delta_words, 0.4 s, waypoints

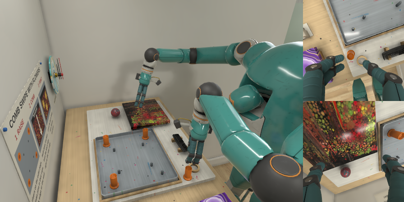R -63 485 945, -28 94 -18, 5 -17 -98, 126, tips 0 -76 145, 12 74 147, -12 74 146. L 139 493 553, -13 99 2, 9 -1 100, 41, tips 0 30 146, 12 -29 146, -12 -29 147. Base. Camera 613, 0 46 89, 100 -1 0

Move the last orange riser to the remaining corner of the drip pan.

R left 25 down 18 away 101 tipnear 3 cw 7 tipright 15t500500500i500500500m500500500 L right 0 close 1t500500500i500500500m500500500 B500500500
